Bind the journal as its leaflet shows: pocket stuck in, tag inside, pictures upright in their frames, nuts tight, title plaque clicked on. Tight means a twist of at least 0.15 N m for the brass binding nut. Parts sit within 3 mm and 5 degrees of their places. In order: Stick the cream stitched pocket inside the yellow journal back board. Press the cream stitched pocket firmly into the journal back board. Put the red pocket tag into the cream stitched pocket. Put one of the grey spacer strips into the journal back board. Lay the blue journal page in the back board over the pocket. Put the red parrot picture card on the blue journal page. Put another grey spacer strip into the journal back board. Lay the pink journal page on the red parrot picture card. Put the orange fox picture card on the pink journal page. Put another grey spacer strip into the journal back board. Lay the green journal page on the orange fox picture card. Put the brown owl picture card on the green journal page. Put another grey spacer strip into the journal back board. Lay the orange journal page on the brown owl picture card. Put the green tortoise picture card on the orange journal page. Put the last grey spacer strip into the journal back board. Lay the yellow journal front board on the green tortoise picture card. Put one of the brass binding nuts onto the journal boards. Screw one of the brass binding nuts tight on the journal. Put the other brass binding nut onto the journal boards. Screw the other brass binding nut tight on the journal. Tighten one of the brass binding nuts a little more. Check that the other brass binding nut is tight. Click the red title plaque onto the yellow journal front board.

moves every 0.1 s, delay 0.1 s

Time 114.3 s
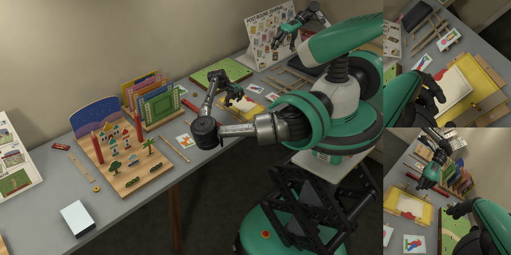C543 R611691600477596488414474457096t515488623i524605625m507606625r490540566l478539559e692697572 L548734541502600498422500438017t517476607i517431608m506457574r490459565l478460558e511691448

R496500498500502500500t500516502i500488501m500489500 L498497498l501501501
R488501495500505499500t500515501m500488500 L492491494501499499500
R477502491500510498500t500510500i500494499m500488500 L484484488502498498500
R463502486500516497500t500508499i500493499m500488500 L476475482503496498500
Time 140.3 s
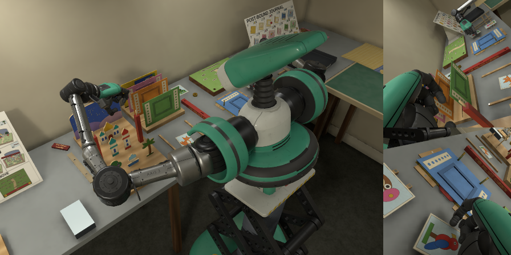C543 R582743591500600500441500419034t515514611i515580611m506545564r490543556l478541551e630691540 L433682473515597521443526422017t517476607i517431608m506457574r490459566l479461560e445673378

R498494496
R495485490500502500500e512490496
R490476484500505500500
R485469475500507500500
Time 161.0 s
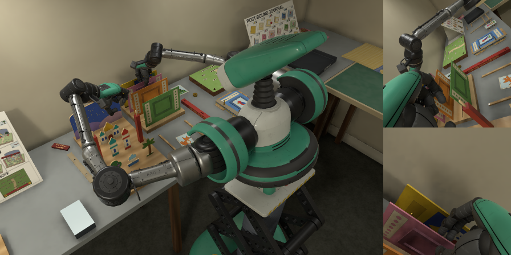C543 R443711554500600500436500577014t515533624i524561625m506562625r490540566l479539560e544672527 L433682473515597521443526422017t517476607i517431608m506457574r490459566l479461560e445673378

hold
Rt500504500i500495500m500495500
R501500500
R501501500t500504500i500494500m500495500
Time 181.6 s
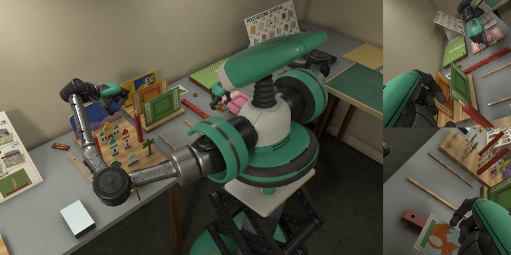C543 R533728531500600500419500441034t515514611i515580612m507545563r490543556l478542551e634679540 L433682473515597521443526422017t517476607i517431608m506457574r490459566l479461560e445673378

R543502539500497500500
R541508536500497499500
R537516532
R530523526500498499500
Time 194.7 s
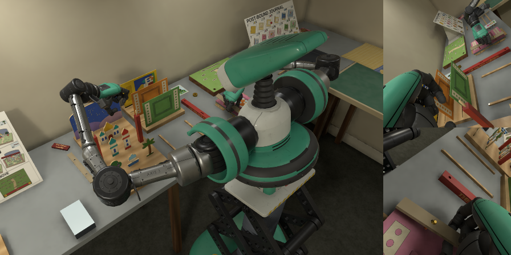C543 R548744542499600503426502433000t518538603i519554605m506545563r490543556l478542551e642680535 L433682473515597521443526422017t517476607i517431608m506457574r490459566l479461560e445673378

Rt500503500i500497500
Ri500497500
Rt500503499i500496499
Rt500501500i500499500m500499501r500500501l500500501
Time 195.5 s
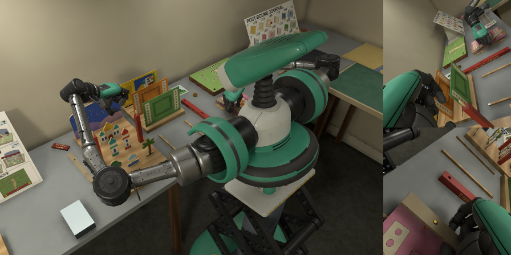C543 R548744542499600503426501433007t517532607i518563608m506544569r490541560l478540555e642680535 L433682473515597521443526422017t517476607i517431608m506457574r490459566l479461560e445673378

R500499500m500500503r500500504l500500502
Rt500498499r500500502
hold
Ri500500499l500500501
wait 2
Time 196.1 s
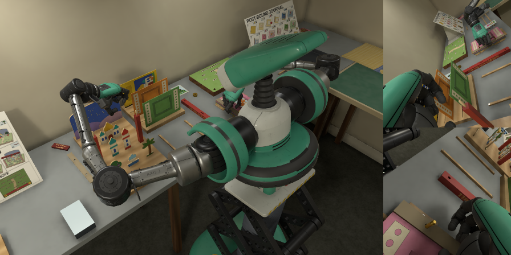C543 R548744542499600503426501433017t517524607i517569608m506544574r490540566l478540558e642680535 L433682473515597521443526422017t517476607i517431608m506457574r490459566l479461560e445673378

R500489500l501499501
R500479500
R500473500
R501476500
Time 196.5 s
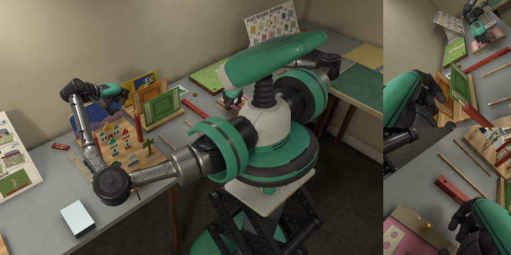C543 R548739542499600503426501433017t517524607i517569607m506544574r490540566l479539559e642679534 L433682473515597521443526422017t517476607i517431608m506457574r490459566l479461560e445673378

R501484500
hold
hold
hold
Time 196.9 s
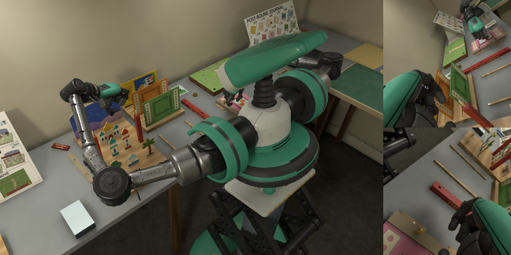C543 R548733542499600503426501433017t517524607i517569607m506544574r490540566l479539559e643677534 L433683473515597521443526422017t517476607i517431608m506457574r490459566l479461560e445673378

Rt500499501i500501503m500500501
Rt501494509i500509511m499500512
Rt501482516i501522517m498514535
Rt501472515i503530513m499537546
Rt498471507i506525505m501557536
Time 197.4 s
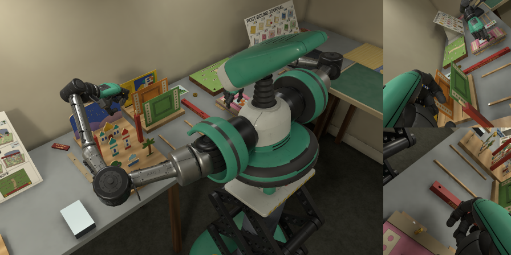C543 R548733542499600503426501433041t518512620i517587623m505549600r490540566l479539559e643677534 L433682473515597521443526422017t517476607i517431608m506457574r490459566l479461560e445673378

Rt499482501i506512499m502548515
Rt498493499i504504499m501527502
Rt498497499m500510499
hold
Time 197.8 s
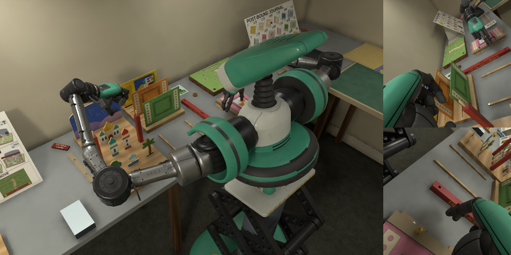C543 R548733542499600503426501433096t516489623i524604625m506604625r490540566l479539559e643677534 L433682473515597521443526422017t517476607i517431608m506457574r490459566l479461560e445673378

hold
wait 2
R498498498500501500500t500508502i500497501m500497500
R495497496500503500500t500514501i500492501m500491500
R487492490500508500500t500516501i500489501m500487500
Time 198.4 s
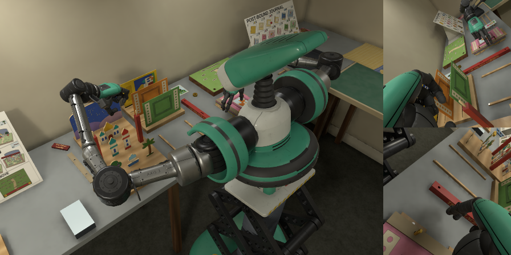C543 R548733542499600503425501433096t515492624i524604625m506604625r490540566l479539559e643677534 L433682473515597521443526422017t517476607i517431608m506457574r490459566l479461560e445673378

R479487483500514500500t500512500i500488500m500488500
R470482474500520500500t500511500i500489500m500488500
R463478469500524501500t500513500i500489500m500488500
R458476468500526501500t500512500i500489500m500488500
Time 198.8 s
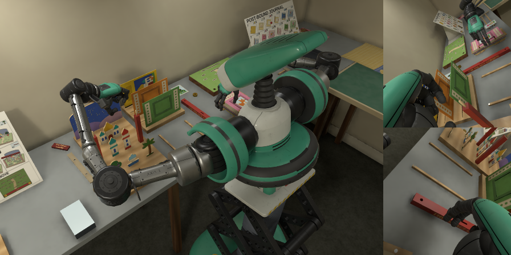C543 R538728534500600503413502451064t515509624i524588626m506588625r490540566l479539559e641678535 L433682473515597521443526422017t517476607i517431608m506457574r490459566l479461560e445673378

R455475471499527501500t500511500i500489500m500488500
R452476476499528501500t500509500i500488500m500488500e453512522
R449476482500529501500t500509500i500488500m500488500e441509523
R446477487500529501500t500509500i500487500m500488500e432507520
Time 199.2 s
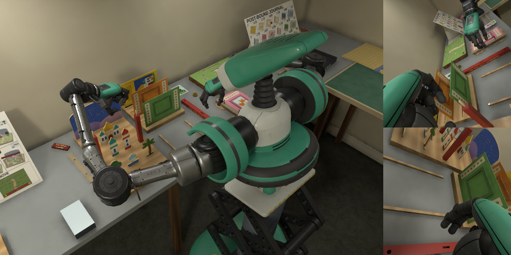C543 R520718523500600502401501486036t515522624i524574626m506572625r490540566l479539559e627683543 L433682473515597521443526422017t517476607i517431608m506457574r490459566l479461560e445673378

R444478490500528501500t500501500i500497500m500499500e426504514
R444478491499528501500t501510497i499494498m500495498r500500499l500500499e423498507
R445479492500528500500t500501500i500496500m500498500r500501500l500500501
R445480496500528500500t500503500m500496500l500500501
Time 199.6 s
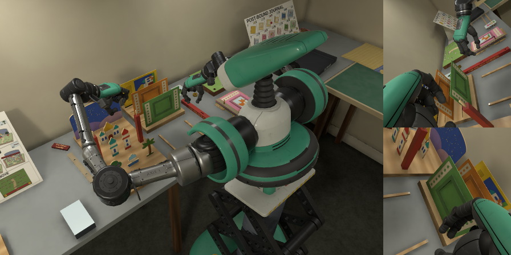C543 R497709519500600501403500525018t515531623i523564625m506565624r490540566l479539559e598684549 L433683473515597521443526422017t517476607i517431608m506457574r490459566l479461560e445673378

R446482502500528500500t500500501m500498501
R448486512500528501500t501509498i499495499m500496499r500500499l500500499
R452489520500527501500t502521493i498489496m500490496r500500497l501500497
R460493523500523500500t500501500i500499500m500499500r500499500l501500500
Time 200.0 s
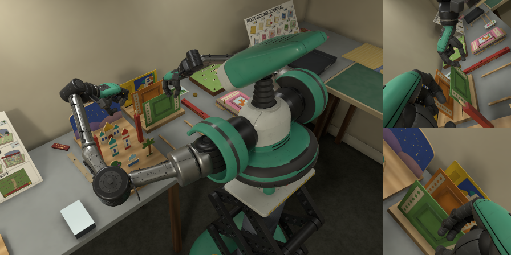C543 R475702521500600500420500560009t516536623i523559625m506560624r490541566l478539559e571679545 L433683473515597521443526422017t517476607i517431608m506457574r490459566l479461560e445673378

R469496521500518500500t499492503i501505501m500503502r500500501e471487485
R481498515500512500500t499489504
R491499509501506500500
R498501504
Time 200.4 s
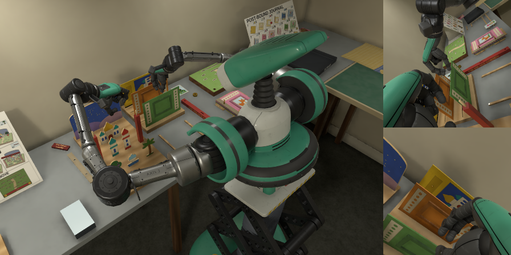C543 R464700528500600500435500576013t515533624i524561625m506561625r490540566l479539560e558674538 L433683473515597521443526422017t517476607i517431608m506457574r490459566l479461560e445673378

R500500502500501500500
R500500501
hold
hold
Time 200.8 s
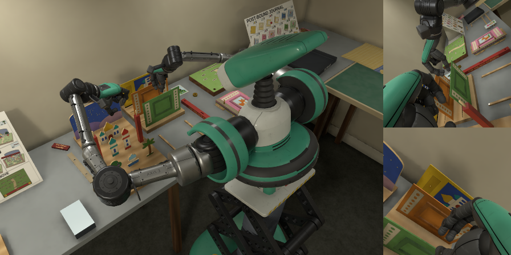C543 R464700528500600500436500577014t515533625i524562625m506561626r490540566l479539560e557674538 L433683473515597521443526422017t517476607i517431608m506457574r490459566l479461560e445673378

R502506500
R503513499
R503520499500499500500
R502522499
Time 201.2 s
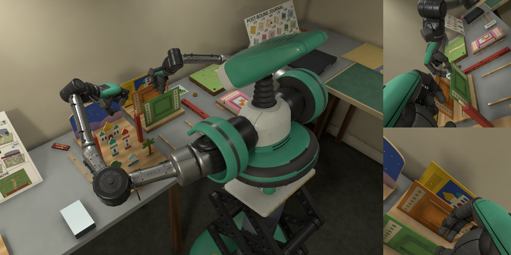C543 R464704528500600500436500577014t515533625i524562625m506561626r490540566l479539560e558676538 L433683473515597521443526422017t517476607i517431608m506457574r490459566l479461560e445673378

R501518500
R501512500
hold
hold
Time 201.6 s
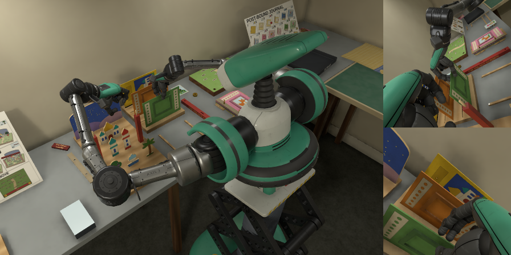C543 R465710528500600500435500576014t515533625i524562625m506561626r490540566l479539560e559680539 L433683473515597521443526422017t517476607i517431608m506457574r490459566l479461560e445673378

hold
R500500500t500504500i500498500m500497500
R500501500t500506500i500495500m500495500
Rt500506500m500494500
Rt500506500i500495500m500494500
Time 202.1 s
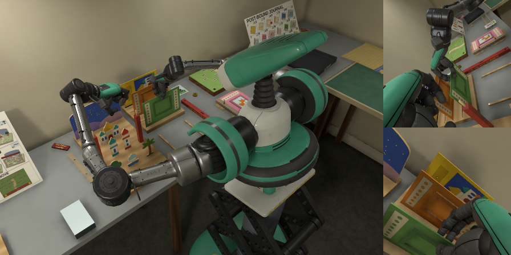C543 R465711528500600500435500576006t515537625i524559625m506558626r490540566l479539560e559680539 L433683473515597521443526422017t517476607i517431608m506457574r490459566l479461560e445673378

Rt500505500i500495500m500494500
Rt500503500i500495500m500498500
Rt500503499i500499500m500498499
Rt502518493i498494497m499492495r500500499l500500499
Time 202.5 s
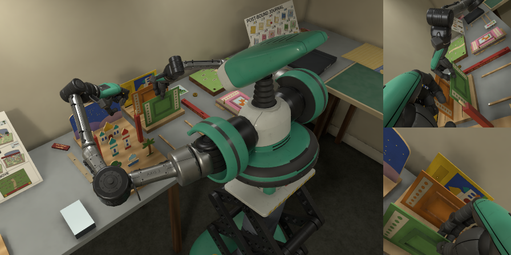C543 R465711528500600500435500576000t515539625i524554626m506554626r490540566l479539560e559680539 L433682473515597521443526422017t517476607i517431608m506457574r490459566l479461560e445673378

Rt504531485i497488494m499485492r500500497l500500497
Rt505538478i496482491m498481488
Rm499481488r500500497l501500497
Rr500500497l501501497
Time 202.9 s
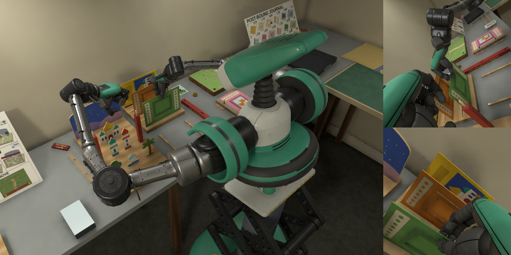C543 R464711528500600500435500576000t515543624i520554625m506553626r490540563l479539557e559680539 L433683473515597521443526422017t517476607i517431608m506457574r490459566l479461560e445673378

Ri501482491
R500498500m498481488r500500497l500500498
Rl500500498
R500493500t504536479r500501497l500500498
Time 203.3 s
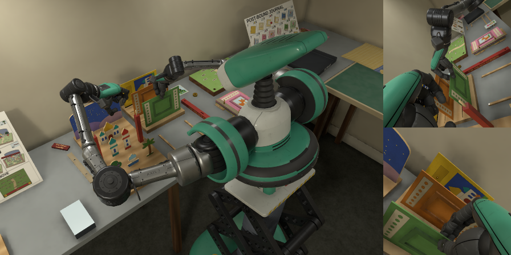C543 R464710528500600500435500576000t516543624i521553625m506553625r490540560l479540554e559680539 L433683473515597521443526422017t517476607i517431608m506457574r490459566l479461560e445673378

R501487500
R504480501499501500500i498483492r500501498l500501498
R508476503497503500500
R518475507493506501500
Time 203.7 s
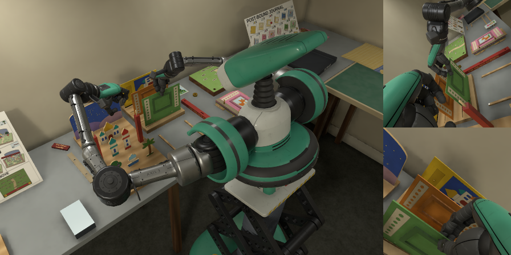C543 R465705528500600499436501577000t516543624i521554625m506553625r490541557l478541552e559678539 L433683473515597521443526422017t517476607i517431608m506457574r490459566l479461560e445673378

R531479513489509501500i498482491r499501499l500501499e523496513
R543483518484512501500e535501517
R551486522481515501500e542506518
R555489523479516501500t502536479i495485492r500501499e547510516
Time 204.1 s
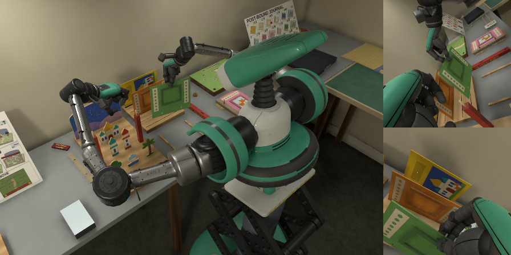C543 R476697532497599486445511583000t516543624i525553625m506553625r490542556l478542551e568677543 L433683473515597521443526422017t517476607i517431608m506457574r490459566l479461560e445673378

R557491524479517501500e553505514
R558492524479517501500e558500510
R559496523478517501500t503535480i497482492e560502506
R559499523478516501500
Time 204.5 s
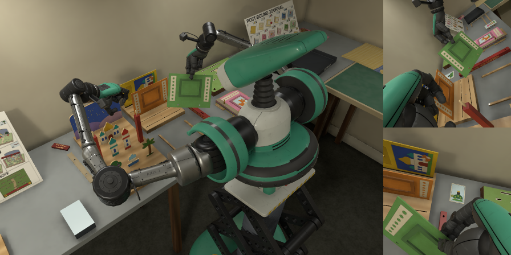C543 R501693542487589457466537587000t515543624i522555625m506553625r490543555l478542550e589679549 L433682473515597521443526422017t517476607i517431608m506457574r490459566l479461560e445673378

R559502523478516501500
R559502524478517501500i493487494m498480488
R559503523478517501500t503537479i493489495
R558507521478517501500
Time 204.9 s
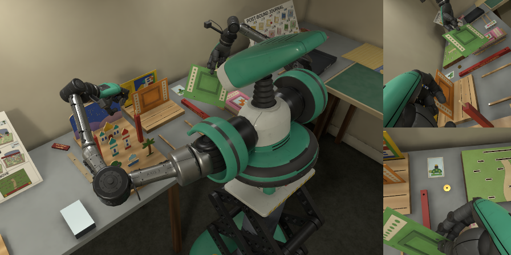C543 R524693550472572437485561577000t515542624i526552625m506553625r490543555l478542550e613682548 L433683473515597521443526422017t517476607i517431608m506457574r490459566l479461560e445673378

R556514520478516501500t504536479i494486493
R552525519477516502500
R547534517478517502500i495484492
R544541516478517501500i497482491
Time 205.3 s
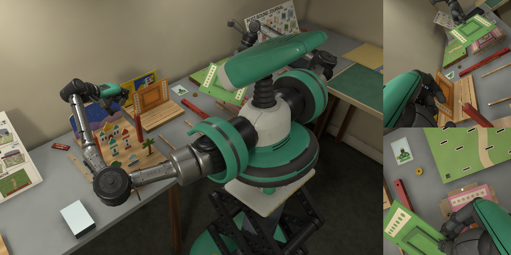C543 R545699557454550426498582557000t515543624i521554625m506553625r490543555l478542550e636679538 L433682473515597521443526422017t517476607i517431608m506457574r490459566l479461560e445673378

R543545514478517501500t504535480i500480490m498482489
R542546514479516501500
R541546513480516501500t501536479i495485493
R537542511481515501500i497483492
